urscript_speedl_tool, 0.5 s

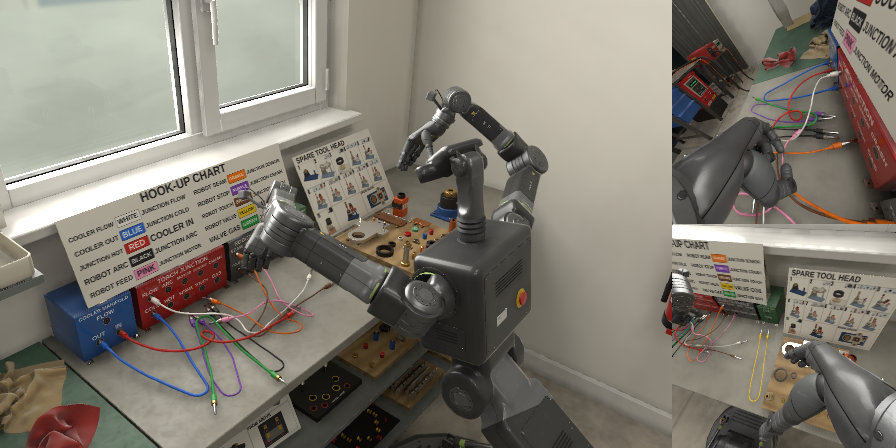R 253 643 1599, -15 79 -60, -70 34 62, 96, tips 15 -12 123, 21 106 124, 4 106 125, -13 107 122, -28 104 102. L -217 858 1331, -21 98 6, 27 -1 96, 8, tips 18 -30 106, 18 -64 108, 6 -44 74, -10 -40 66, -22 -39 60. Base. Camera 974, 1 47 88, 100 -2 0

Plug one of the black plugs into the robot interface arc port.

speedl(in_tool([0.000, 0.000, 0.000, 0.00, 0.00, 0.00]), a=5) # right
rq_move(0) # right
set_thumb([0.000, 0.000, 0.000]) # right
set_index([0.000, 0.000, 0.000]) # right
set_middle([0.000, 0.000, 0.000]) # right
set_ring([0.000, 0.000, 0.000]) # right
set_little([0.000, 0.000, 0.000]) # right
speedl(in_tool([-0.042, -0.112, 0.099, 0.15, 0.03, -0.64]), a=5) # left
rq_move(234) # left
set_thumb([0.000, 0.000, 0.000]) # left
set_index([0.000, 0.000, 0.000]) # left
set_middle([0.000, 0.000, 0.000]) # left
set_ring([0.000, 0.000, 0.000]) # left
set_little([0.000, 0.000, 0.000]) # left
set_base([0.000, 0.000, 0.000])
